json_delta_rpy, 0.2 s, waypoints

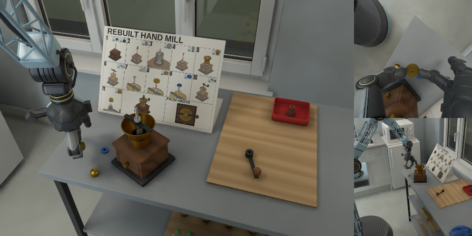R 634 177 75, 1 0 -100, 83 56 1, 25, tips 0 -26 158, 30 95 176, 0 22 160, -30 95 176. Base. Camera 107 -351 769, 70 28 -66, 35 -94 -3

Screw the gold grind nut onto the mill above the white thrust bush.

{"arm": {"position": {"x": 10.1, "y": -29.5, "z": 72.3}, "rotation": {"roll": -0.2, "pitch": 0.1, "yaw": 36.7}, "grip": 0.07, "thumb": {"thumb_x": 0.0, "thumb_y": 6.8, "thumb_z": -3.3}, "index": {"index_x": 0.0, "index_y": -0.4, "index_z": 0.2}, "middle": {"middle_x": 0.0, "middle_y": -10.9, "middle_z": -5.0}, "ring": {"ring_x": 0.0, "ring_y": -0.4, "ring_z": 0.2}}, "base": {"forward": -0.3, "left": 0.0, "turn_left": 0.0}}
